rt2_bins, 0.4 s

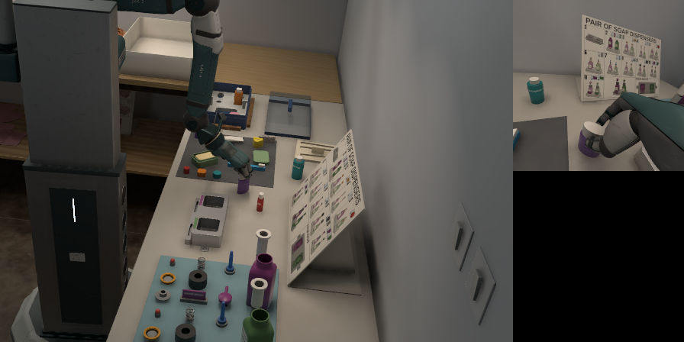R -2 -490 66, 34 -32 -88, -68 -73 0, 5, tips 15 32 124, 15 61 125, 6 44 71. Base. Camera -1600 -419 1026, 86 -6 -51, -1 -100 10

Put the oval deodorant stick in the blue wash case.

0 128 128 138 128 128 128 255 127 128 128 128 128 128 128 128 125 128 128 128
